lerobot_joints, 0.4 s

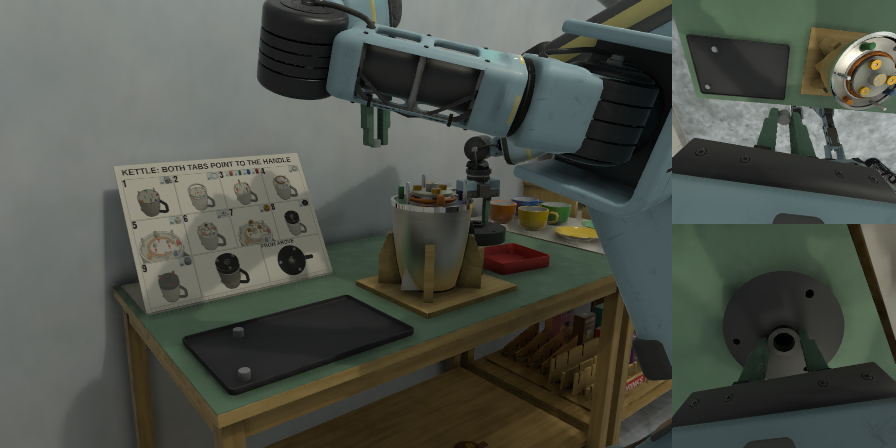R joints 105 47 -90 60 -93 78 -134, 604 -438 49, -1 -1 -100, -54 -84 1, 42. L joints 132 44 -80 111 109 -104 53, 438 190 327, -1 -1 -100, -31 -95 1, 17. Torso joints 405. Base. Camera -159 874 395, 69 -68 -23, -70 -71 0
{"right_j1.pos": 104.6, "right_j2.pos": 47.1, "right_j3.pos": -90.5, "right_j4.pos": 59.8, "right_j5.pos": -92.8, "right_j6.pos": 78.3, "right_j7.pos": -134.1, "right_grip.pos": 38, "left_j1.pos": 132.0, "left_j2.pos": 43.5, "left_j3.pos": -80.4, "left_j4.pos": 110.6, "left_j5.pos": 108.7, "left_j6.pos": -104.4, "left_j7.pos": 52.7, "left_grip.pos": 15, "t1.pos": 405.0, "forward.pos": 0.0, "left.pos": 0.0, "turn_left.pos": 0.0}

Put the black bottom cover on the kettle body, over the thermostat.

{"right_j1.pos": 106.0, "right_j2.pos": 47.8, "right_j3.pos": -90.2, "right_j4.pos": 61.5, "right_j5.pos": -92.8, "right_j6.pos": 80.0, "right_j7.pos": -133.2, "right_grip.pos": 28, "left_j1.pos": 132.0, "left_j2.pos": 43.6, "left_j3.pos": -80.4, "left_j4.pos": 110.7, "left_j5.pos": 108.7, "left_j6.pos": -104.4, "left_j7.pos": 52.7, "left_grip.pos": 10, "t1.pos": 405.0, "forward.pos": 0.0, "left.pos": 0.0, "turn_left.pos": 0.0}
